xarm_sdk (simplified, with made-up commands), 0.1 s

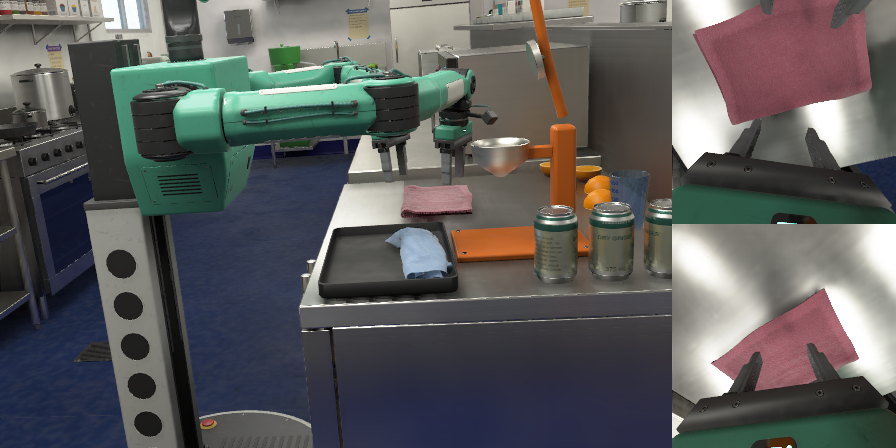R 604 139 71, -6 5 -100, -45 -89 -2, 66. L 473 201 71, 8 -1 -100, -46 -89 -2, 66. Base. Camera 490 -1461 408, -10 96 -26, 99 8 -8
right.set_servo_cartesian([603.8, 139.3, 70.5, -179.1, 4.0, -26.8])
right.set_gripper_position(507)
left.set_servo_cartesian([472.7, 201.5, 71.5, -178.6, -4.2, -27.3])
left.set_gripper_position(507)
base.move(0.0, 0.0, 0.0)

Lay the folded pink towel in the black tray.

right.set_servo_cartesian([611.7, 158.5, 66.1, -179.8, 8.9, -12.1])
right.set_gripper_position(523)
left.set_servo_cartesian([486.8, 182.2, 67.4, -179.5, -9.5, -12.6])
left.set_gripper_position(522)
